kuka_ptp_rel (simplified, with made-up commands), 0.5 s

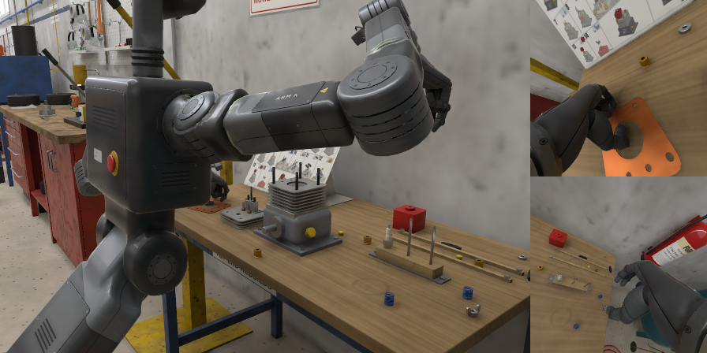R joints 138 79 -101 118 -97 92 -128, 408 -376 1116, 0 0 -100, 96 -26 0, 51, tips 15 14 124, 23 80 126, 6 79 125, -10 41 66, -21 39 60. L joints -5 48 3 116 26 -71 38, 409 410 755, 0 0 -100, -95 -32 0, 23, tips 16 -21 106, 17 -73 107, 6 -44 74, -10 -41 66, -22 -39 60. Torso joints 252. Base. Camera -352 -892 1233, 58 78 -24, 80 -60 -1

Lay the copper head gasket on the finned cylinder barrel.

L: GRIP(13.5)
L: SET_thumb({thumb_x 0.4, thumb_y -3.5, thumb_z -0.1})
L: SET_index({index_x 0.6, index_y 7.5, index_z -0.2})
